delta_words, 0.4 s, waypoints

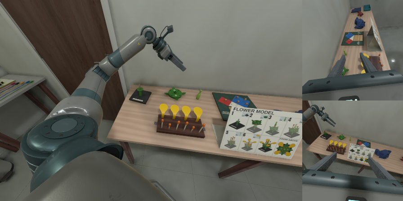R 466 35 -78, 4 62 78, 100 -2 -4, 128. L 185 273 582, 77 63 6, 5 3 -100, 59. Base. Head 39 44. Camera 1515, 0 70 72, 100 0 0

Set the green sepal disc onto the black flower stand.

R right 0 tipaway 0 L right 1 down 129 away 108 tipnear 1 ccw 3 tipright 1 B500500500
